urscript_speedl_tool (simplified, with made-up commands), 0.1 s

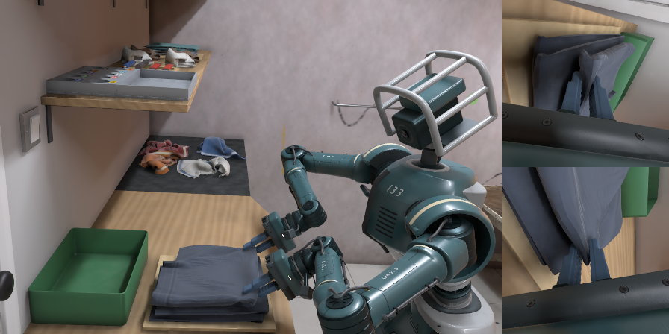R 38 641 1216, -82 57 -4, -57 -82 -2, 13. L 40 643 998, -83 56 -2, -56 -83 -1, 12. Base. Camera 1516, 2 31 95, 100 -6 0

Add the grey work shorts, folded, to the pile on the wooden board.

right: speedl(in_tool([-0.007, -0.003, -0.002, 0.00, 0.00, 0.00]), a=5)
right: rq_move(188)
left: speedl(in_tool([-0.002, -0.005, -0.008, 0.00, 0.00, 0.00]), a=5)
left: rq_move(189)
set_base([0.000, 0.000, 0.00])
